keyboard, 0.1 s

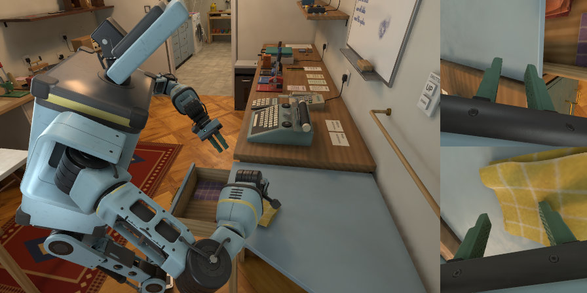R 125 685 670, 27 86 43, -45 51 -73, 63. L -11 602 912, 57 74 -35, -63 67 38, 30. Base. Camera 1459, -2 55 84, 100 4 0

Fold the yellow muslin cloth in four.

R> a2 s3
